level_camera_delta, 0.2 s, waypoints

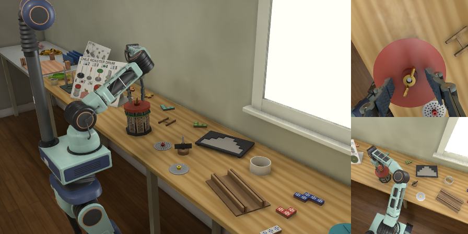R -242 753 1916, 0 100 0, 88 0 47, 63. Base. Camera 1809, -1 42 91, 100 2 0

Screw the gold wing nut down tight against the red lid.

R500500500500450500500 B500500500
